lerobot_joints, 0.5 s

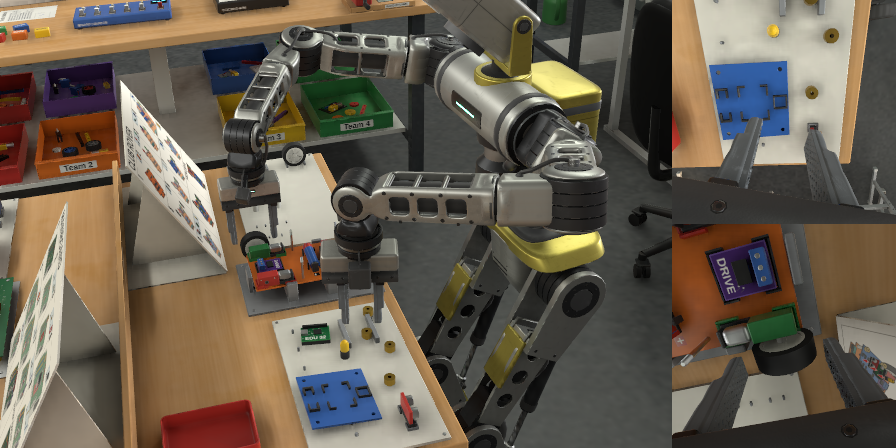R joints 100 22 -108 79 -78 77 -30, 509 -94 72, 0 0 -100, 100 -9 0, 66. L joints 123 60 -122 101 -75 85 -74, 436 317 151, 0 0 -100, -94 34 0, 38. Torso joints 399. Base. Camera 769 1292 948, -25 -81 -53, -95 32 -5
{"right_j1.pos": 99.8, "right_j2.pos": 21.6, "right_j3.pos": -108.3, "right_j4.pos": 79.3, "right_j5.pos": -78.1, "right_j6.pos": 77.3, "right_j7.pos": -29.8, "right_grip.pos": 60, "left_j1.pos": 123.5, "left_j2.pos": 59.9, "left_j3.pos": -121.7, "left_j4.pos": 101.3, "left_j5.pos": -74.5, "left_j6.pos": 85.1, "left_j7.pos": -73.8, "left_grip.pos": 34, "t1.pos": 399.4, "forward.pos": 0.0, "left.pos": 0.0, "turn_left.pos": 0.0}

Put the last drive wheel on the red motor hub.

{"right_j1.pos": 105.8, "right_j2.pos": 38.6, "right_j3.pos": -108.0, "right_j4.pos": 95.8, "right_j5.pos": -78.5, "right_j6.pos": 81.0, "right_j7.pos": -30.5, "right_grip.pos": 60, "left_j1.pos": 123.5, "left_j2.pos": 59.9, "left_j3.pos": -121.7, "left_j4.pos": 101.3, "left_j5.pos": -74.5, "left_j6.pos": 85.0, "left_j7.pos": -73.8, "left_grip.pos": 34, "t1.pos": 399.4, "forward.pos": 0.0, "left.pos": 0.0, "turn_left.pos": 0.0}
